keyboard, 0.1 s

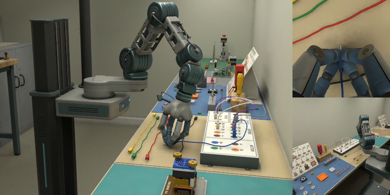R 90 498 1326, -30 95 -5, 94 30 16, 6, tips 0 -8 157, 10 0 157, 0 17 156, -19 0 156. Base. Camera 525, 0 24 97, 100 -1 0

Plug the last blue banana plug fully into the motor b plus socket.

> r3 i1 l1 x6
